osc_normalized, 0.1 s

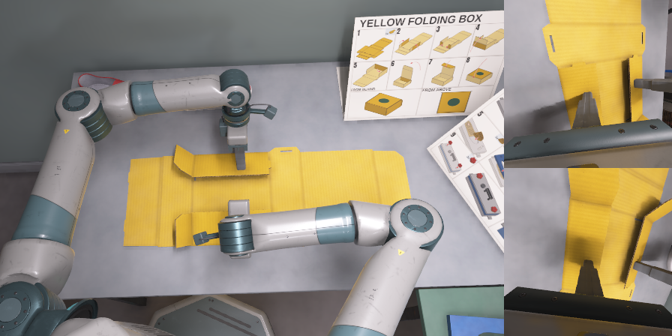R 432 15 33, 32 14 -94, 85 39 35, 0. L 579 83 36, -31 -14 -94, -86 -39 34, 0. Base. Camera 200 -139 1080, 34 17 -93, 39 -92 -3

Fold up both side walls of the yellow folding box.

[0.000, 0.000, 0.000, 0.000, 0.000, 0.000, 1.00, 0.000, 0.000, 0.000, 0.000, 0.000, 0.000, 1.00, 0.000, 0.000, 0.000]
